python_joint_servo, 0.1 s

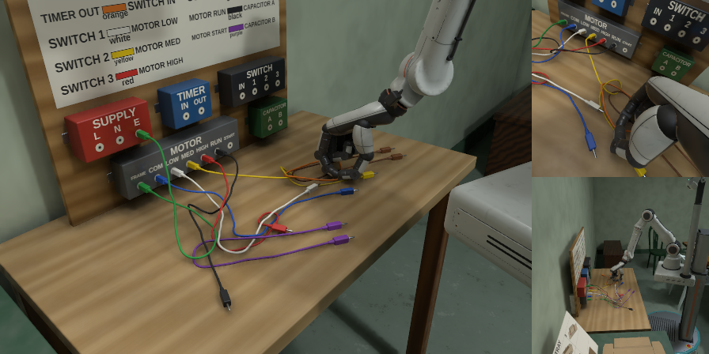R joints 5 37 126 96 38 -136, 542 113 4, -13 26 -96, 89 46 1, 0, tips 25 56 155, 27 72 157, 9 64 89, -14 61 79, -31 60 71. Torso joints 576. Base. Camera -188 637 497, 79 -37 -48, -44 -90 -4
arm.servo_j([0.082, 0.642, 2.191, 1.672, 0.659, -2.379])
arm.gripper.move(0.000)
arm.move_thumb(0.025, 0.056, 0.155)
arm.move_index(0.027, 0.072, 0.157)
arm.move_middle(0.009, 0.064, 0.089)
arm.move_ring(-0.014, 0.061, 0.079)
arm.move_little(-0.031, 0.060, 0.071)
torso.move(0.576)
base.move(0.000, 0.000, 0.000)

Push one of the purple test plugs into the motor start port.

arm.servo_j([0.086, 0.650, 2.185, 1.661, 0.661, -2.375])
arm.move_thumb(0.027, 0.074, 0.144)
arm.move_index(0.031, 0.055, 0.145)
arm.move_little(-0.031, 0.059, 0.072)
